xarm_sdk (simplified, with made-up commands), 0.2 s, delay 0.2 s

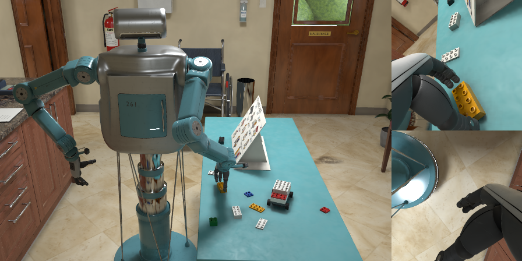R -3 -303 767, -73 41 -55, 45 -33 -83, 96, tips 15 -12 123, 21 106 124, 4 106 125. L 55 341 749, 0 0 -100, 96 29 0, 70, tips 15 -5 125, 21 -90 125, 4 -90 126. Base. Camera 1617 286 1707, -92 -4 -40, -4 100 0
right.set_servo_cartesian([-3.2, -302.6, 766.6, -123.5, 3.2, 58.6])
right.set_gripper_position(850)
right.move_thumb(15.0, -12.1, 123.0)
right.move_index(21.2, 105.7, 124.2)
right.move_middle(4.1, 106.4, 125.3)
left.set_servo_cartesian([54.7, 340.8, 749.2, 179.9, 0.2, 107.1])
left.set_gripper_position(621)
left.move_thumb(15.2, -4.9, 124.6)
left.move_index(20.8, -89.9, 125.3)
left.move_middle(3.8, -90.3, 125.6)
base.move(0.0, 0.0, 0.0)

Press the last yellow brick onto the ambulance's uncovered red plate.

right.set_servo_cartesian([-3.3, -302.7, 766.6, -123.5, 3.2, 58.6])
right.move_thumb(15.0, -12.0, 123.1)
right.move_index(21.2, 105.6, 124.3)
right.move_middle(4.0, 106.3, 125.3)
left.set_servo_cartesian([54.7, 341.0, 738.4, 179.9, 0.1, 107.1])
left.set_gripper_position(511)
left.move_thumb(15.1, -10.9, 124.4)
left.move_index(20.8, -82.3, 125.3)
left.move_middle(3.9, -82.8, 125.6)
base.move(0.0, -0.2, 0.0)
